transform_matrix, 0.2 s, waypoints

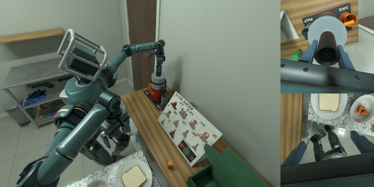R 299 -258 405, 0 0 -100, -45 -89 0, 110. L 427 451 335, 0 0 -100, -14 99 0, 47. Base. Camera 476 -579 939, -16 75 -65, 98 18 -4
right matrix: 0.891 -0.454 0.004 0.299 -0.454 -0.891 -0.005 -0.258 0.006 0.003 -1.000 0.405; gripper: 0.110
left matrix: -0.991 -0.135 0.004 0.427 -0.135 0.991 -0.004 0.451 -0.003 -0.005 -1.000 0.335; gripper: 0.047
base: 0.000 0.000 0.000

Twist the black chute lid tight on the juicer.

right matrix: 0.893 -0.450 0.002 0.300 -0.450 -0.893 -0.007 -0.258 0.005 0.005 -1.000 0.405
left matrix: -0.989 0.145 0.000 0.427 0.145 0.989 -0.005 0.452 0.000 -0.005 -1.000 0.334; gripper: 0.030
base: 0.000 0.000 0.001
